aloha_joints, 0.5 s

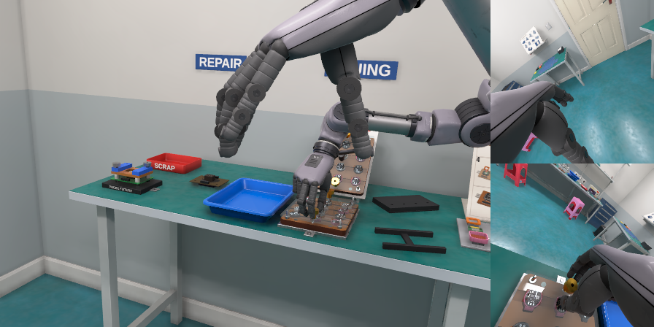R joints 10 24 83 54 -75 -60, 483 -351 57, -1 -1 -100, 58 81 -2, 33, tips 15 23 124, 23 70 125, 5 71 125, -11 40 66, -27 38 60. L joints 33 -2 107 -3 -103 -1, 579 258 347, 0 0 -100, -100 0 0, 96, tips 15 12 123, 26 -105 124, 5 -106 125, -16 -106 122, -40 -102 103. Torso joints 552. Base. Camera 604 624 421, 6 -97 -25, -100 -7 4
[0.584, -0.043, 1.865, -0.044, -1.803, -0.013, 1.00, 0.015, 0.012, 0.123, 0.026, -0.105, 0.124, 0.005, -0.106, 0.125, -0.016, -0.106, 0.122, -0.040, -0.102, 0.103, 0.182, 0.414, 1.455, 0.945, -1.307, -1.049, 0.34, 0.015, 0.023, 0.124, 0.023, 0.070, 0.125, 0.005, 0.071, 0.125, -0.011, 0.040, 0.066, -0.027, 0.038, 0.060, 0.552, 0.000, 0.000, 0.000]

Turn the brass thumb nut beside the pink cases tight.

[0.584, -0.043, 1.866, -0.043, -1.804, -0.013, 1.00, 0.015, 0.012, 0.123, 0.026, -0.105, 0.124, 0.005, -0.106, 0.125, -0.016, -0.106, 0.122, -0.040, -0.102, 0.103, 0.648, 0.281, 0.789, 0.736, -1.857, -2.205, 0.21, 0.015, 0.031, 0.124, 0.022, 0.063, 0.125, 0.005, 0.068, 0.125, -0.012, 0.040, 0.066, -0.027, 0.038, 0.060, 0.552, 0.000, 0.000, 0.000]
